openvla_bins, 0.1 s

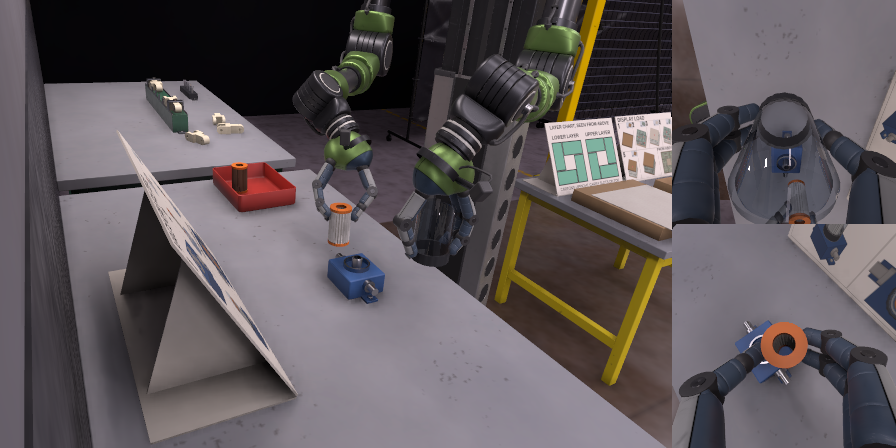R 10 -22 940, -11 96 -25, -99 -11 3, 31, tips 0 -24 145, 12 24 147, -12 23 146. L 141 31 769, -7 90 43, -91 12 -40, 48, tips 0 34 145, 12 -31 146, -12 -31 146. Base. Camera 523, 7 -90 -43

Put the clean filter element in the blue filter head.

134 132 126 128 128 128 32 128 127 129 128 127 128 128 128 128 128 128 128 128 128 128 66 128 128 128 128 128 128 128 128 128 128 128 128
